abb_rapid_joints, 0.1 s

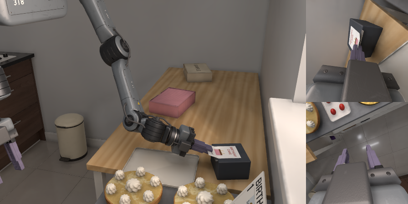R joints -27 -8 12 134 47 -92 -61, 280 -340 223, 26 0 -97, 0 -100 0, 50. L joints 31 -1 -81 29 49 -44 -19, 616 177 88, 80 45 -40, -34 -19 -92, 0. Torso joints 695. Base. Camera 873 -677 648, -45 80 -39, 88 48 -2
T_ROB_R: MoveAbsJ [-26.6,-8.4,11.6,133.8,47.2,-92.4,-61.3], vmax, fine, tool0;
T_ROB_R: g_MoveTo 50.4;
T_ROB_L: MoveAbsJ [31.5,-1.0,-81.1,28.5,48.8,-43.9,-19.0], vmax, fine, tool0;
T_ROB_L: g_MoveTo 0.3;
Set_torso [694.6];
Set_base [0.0,0.0,0.0];

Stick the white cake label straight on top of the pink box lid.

T_ROB_R: MoveAbsJ [-26.6,-8.1,11.4,133.9,47.1,-92.5,-61.0], vmax, fine, tool0;
T_ROB_L: MoveAbsJ [30.5,3.5,-80.3,39.8,52.5,-48.1,-25.8], vmax, fine, tool0;
T_ROB_L: g_MoveTo 0.0;
Set_base [-0.1,0.0,0.0];
